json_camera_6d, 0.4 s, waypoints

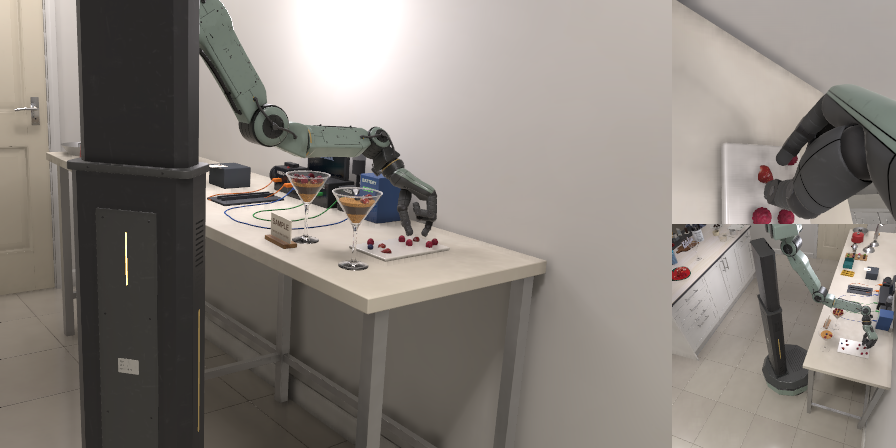R 219 15 1904, -4 99 -12, 100 4 -1, 10, tips 19 36 149, 21 76 151, 8 53 90, -13 48 80. Base. Camera 478, 5 -97 -23
{"arm": {"position": [0.219, 0.015, 1.904], "rotation": [0.001, 0.122, 0.993, 0.999, 0.036, -0.006], "gripper": 0.010, "thumb": [0.019, 0.036, 0.149], "index": [0.021, 0.076, 0.151], "middle": [0.008, 0.053, 0.090], "ring": [-0.013, 0.048, 0.080]}, "base": [0.000, 0.000, 0.000]}

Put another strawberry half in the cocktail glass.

{"arm": {"position": [0.219, 0.025, 1.908], "rotation": [0.007, 0.121, 0.993, 0.999, 0.035, -0.011], "gripper": 0.010, "thumb": [0.019, 0.036, 0.149], "index": [0.021, 0.076, 0.151], "middle": [0.008, 0.053, 0.089], "ring": [-0.013, 0.048, 0.079]}, "base": [0.000, 0.000, 0.000]}
